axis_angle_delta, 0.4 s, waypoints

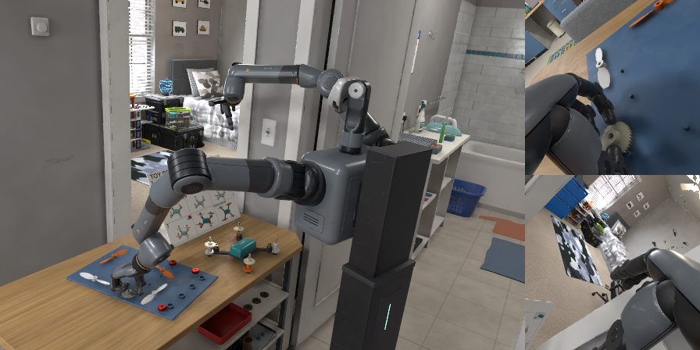R 685 -27 470, 24 -36 -90, 86 -36 37, 96, tips 17 -13 122, 29 106 123, 6 107 125, -18 107 121. L 415 532 9, 2 2 -100, -85 -53 -3, 12, tips 18 -27 107, 26 -66 109, 6 -43 75, -13 -40 66. Base. Camera -689 1024 828, 70 -64 -32, -65 -75 8

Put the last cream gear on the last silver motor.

right position: 0.1 0.0 0.0; thumb: 0.0 0.0 0.0; index: 0.0 0.0 0.0; middle: 0.0 0.0 0.0; ring: 0.0 0.0 0.0
left position: 0.0 0.1 -0.1; rotation: 0.43 0.89 -0.11 0.1; gripper: 0.5; thumb: 0.0 -0.4 0.1; index: 0.0 0.5 0.0; middle: 0.0 0.0 -0.1; ring: 0.0 0.0 0.0
base: 0.0 0.0 0.0
